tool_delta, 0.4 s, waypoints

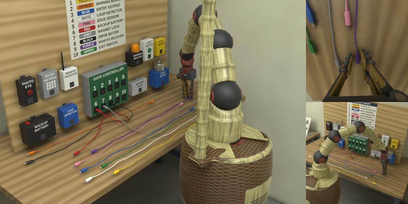R 215 947 2073, 9 99 11, -76 0 65, 23. Base. Camera 1733, 0 43 90, 100 0 0

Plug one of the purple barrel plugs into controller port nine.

R501500506500500500478 B500500500
